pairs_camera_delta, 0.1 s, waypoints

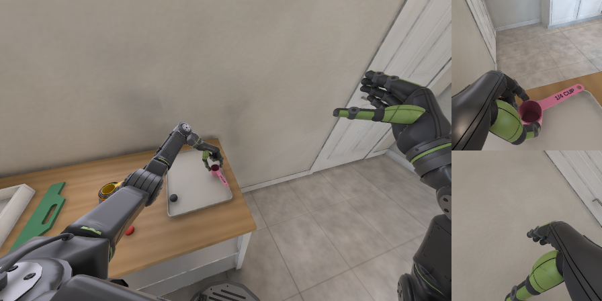R 260 -111 301, -65 -50 57, 70 -67 22, 96, tips 15 -12 123, 21 106 124, 4 106 125, -13 107 122, -28 104 102. L -51 78 730, 19 95 26, -93 26 -27, 24, tips 15 -19 124, 15 -73 125, 6 -44 71, -10 -40 63, -21 -39 57. Base. Camera 620, 0 -74 -67

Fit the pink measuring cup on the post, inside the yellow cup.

R: position x=+0 y=+0 z=+0 rotation rx=+0.1 ry=+0.0 rz=+0.0 | L: position x=-9 y=-43 z=-44 rotation rx=-0.3 ry=-0.6 rz=-0.6 grip=-15 thumb thumb_x=+1 thumb_y=-15 thumb_z=-3 index index_x=+2 index_y=+15 index_z=-3 middle middle_x=+0 middle_y=+0 middle_z=-4 ring ring_x=+0 ring_y=+0 ring_z=-4 little little_x=+1 little_y=+0 little_z=-2 | base forward=-1 left=+0 turn_left=+0.0
